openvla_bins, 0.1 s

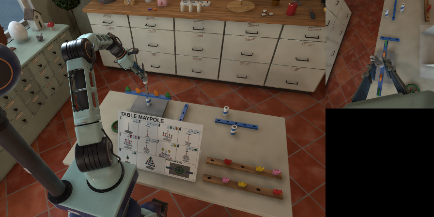R -108 -185 1304, 57 53 62, 10 71 -69, 25. Base. Camera 1065, -8 -69 -72

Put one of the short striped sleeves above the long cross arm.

129 139 141 128 128 128 0 128 128 128
